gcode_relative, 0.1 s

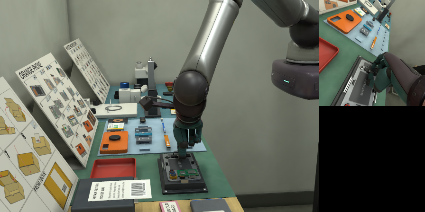R 488 236 24, 0 2 -100, -6 -100 -2, 6, tips 18 31 107, 18 63 108, 6 43 71, -10 40 63, -21 39 58. Base. Camera 589 1148 406, -5 -97 -25, -100 6 -2

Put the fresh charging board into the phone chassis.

G91 G1 X0.0 Y-0.4 Z2.0 A0.0 B0.0 C0.0 S6.7
M100 (ring) 0.1 0.2 1.1
